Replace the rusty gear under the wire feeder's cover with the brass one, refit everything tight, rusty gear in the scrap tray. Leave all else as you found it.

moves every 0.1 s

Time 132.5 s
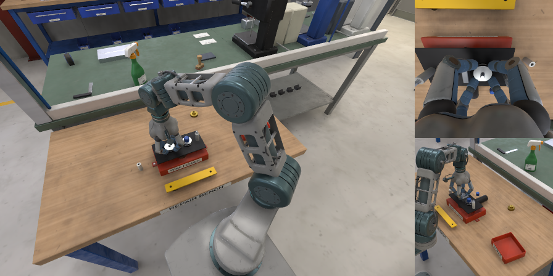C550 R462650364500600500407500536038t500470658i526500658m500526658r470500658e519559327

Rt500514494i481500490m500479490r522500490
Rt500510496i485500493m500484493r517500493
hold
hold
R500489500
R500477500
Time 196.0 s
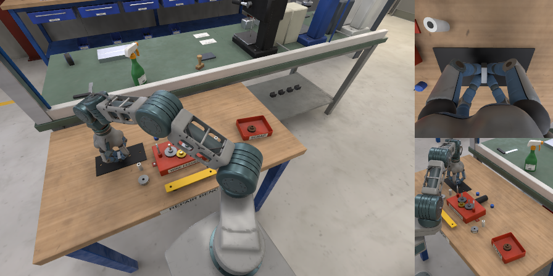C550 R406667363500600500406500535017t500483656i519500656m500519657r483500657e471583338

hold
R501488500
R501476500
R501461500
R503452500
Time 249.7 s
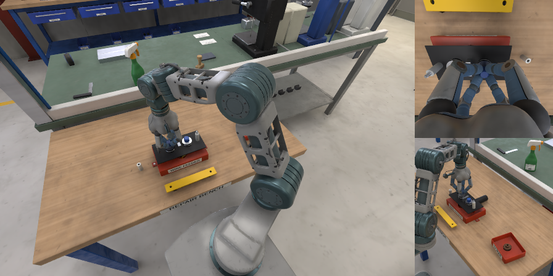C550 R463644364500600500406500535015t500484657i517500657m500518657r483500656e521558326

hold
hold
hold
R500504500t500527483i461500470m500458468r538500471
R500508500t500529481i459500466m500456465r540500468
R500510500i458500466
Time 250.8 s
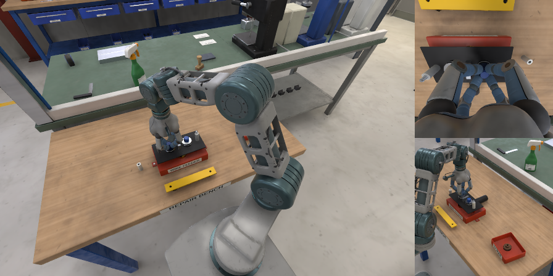C550 R462646365499600501406499535014t500484656i517500656m500517657r484500656e520559327

hold
R500514501
R500509501
R500506501
R500503501
R500502501
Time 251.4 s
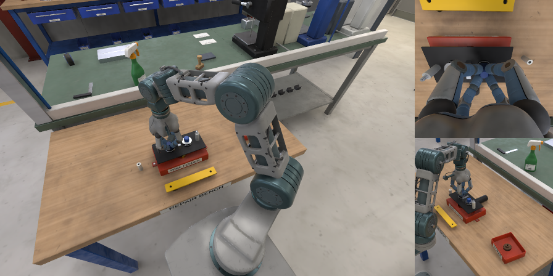C550 R463646364500600500406500535014t500484656i517500656m500518657r483500656e521559327

R500501501
R500499501
R500498501
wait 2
R500499501
R500501501t500523486i467500477m500465476r532500478
Rt500508496i488500494m500487494r512500494
Rt500499500i501500500m500501500r499500500
Rt500497500i503500500m500503500r497500500
Rt500495500i504500500m500505500r495500500
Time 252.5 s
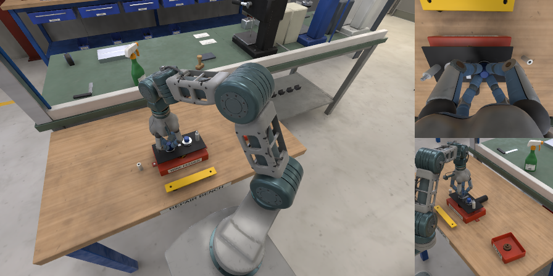C550 R463646364500600500406500535019t500482657i520500657m500520658r481500657e521559327

Rt500491500i508500500m500508499r491500500
Rt500491500i509500500m500508500r492500501
Rt500495500i506500500m500505500r495500501
Ri502500500m500501500
hold
hold
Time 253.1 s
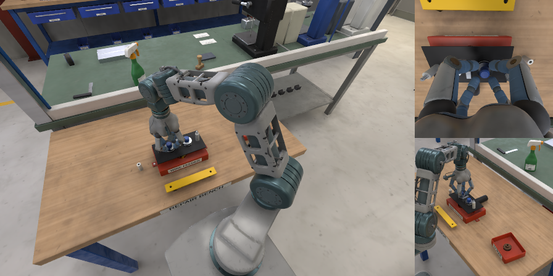C550 R463646364500600500406500535036t500473657i528500657m500527657r473500657e520559327

R500489500
R499478499
R493477497
R485483493
R471489487
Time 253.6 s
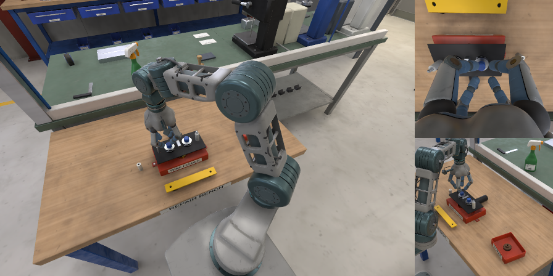C550 R460638363500600500406500535035t500473657i528500657m500527657r473500657e520557326

R460494482
R458499482t500506498i490500496m500490496r511500496e473508502
R463502484t500502500i498500500m500498500r502500500e474509502
R471506486t500508497i486500495m500486494r515500494e478509501
R475511489t500497501i503500501m500503501r497500501
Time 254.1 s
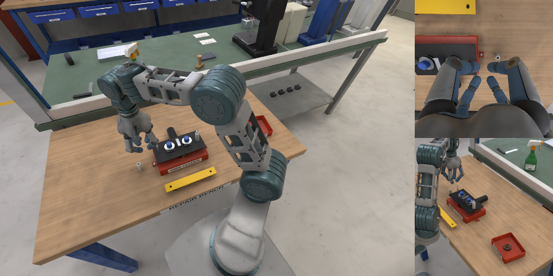C550 R441637354501600500407501535026t500477656i522500655m500522656r479500656e507561327

R478516491t500506498i490500496m500490496r510500496
R482521492t500496502i507500503m500507503r492500503
R486527494i505500503m500506503
R491531496
R495531498
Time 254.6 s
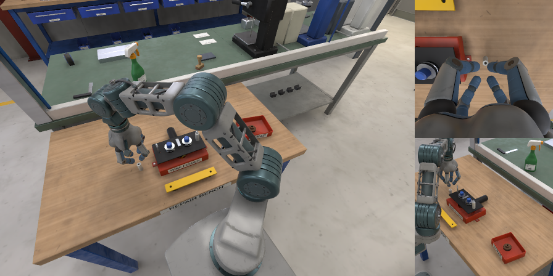C550 R432650350500600500407501536030t500475657i524500657m500524657r476500657e498565328

R498527498
R500516499
R500506500
hold
hold
hold
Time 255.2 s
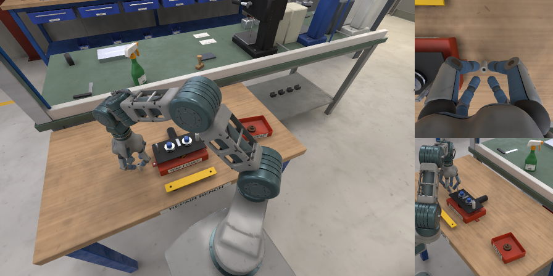C550 R431657350500600500406500535031t500475657i525500657m500525657r475500657e496567328

R500506500
R500514500
R500517500
R500516500
R500514500
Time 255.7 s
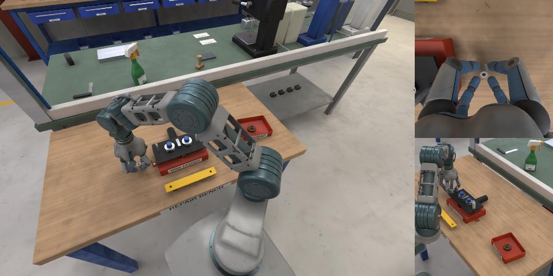C550 R431663350500600500406500535031t500475657i525500657m500525657r475500657e494569329

R500512500
hold
hold
hold
R500500500t500504500i495500500m500495500r504500500
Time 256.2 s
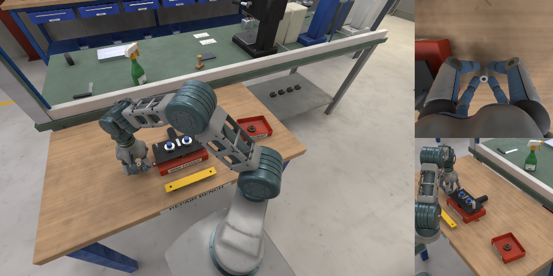C550 R431666350500600500406500535031t500475657i525500657m500525657r475500657e493570329

hold
Rt500504500i495500500m500495500
Rt500504500i495500500m500495500r504500500
Rt500504500i495500500m500495500r504500500
Rt500504500i495500500m500495500
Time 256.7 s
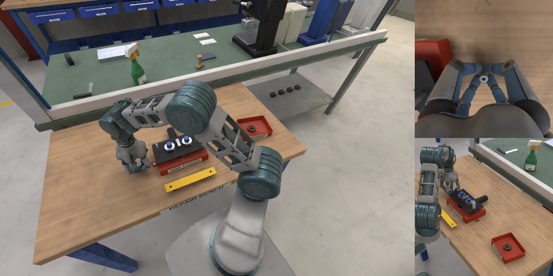C550 R431667350500600500406500535019t500481657i518500658m500518658r480500657e493570329

Rt500504500i495500500m500495500r504500500
Rt500504501i495500500m500495500r504500501
Rt500501500i498500499m500498499r501500500
Rt500503498i493500496m500493496r506500497
Rt500507495i487500492m500487492r512500493
Rt500510494i484500491m500484491r515500491
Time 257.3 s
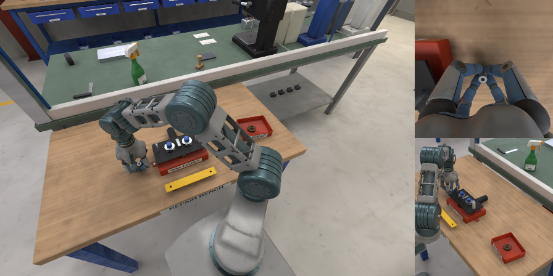C550 R431667350500600500406500535012t500484657i514500657m500514657r483500657e493570329

Rt500509495i486500492r514500492
Rm500486493
hold
hold
R500489500
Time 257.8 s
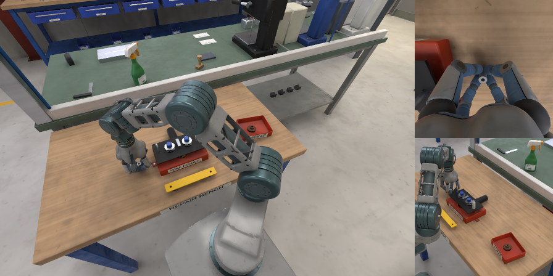C550 R431666350500600500406500535011t500484656i514500657m500514657r483500657e493570329

R500476500e508495497
R501462500
R502452500
R502446501
R503447502
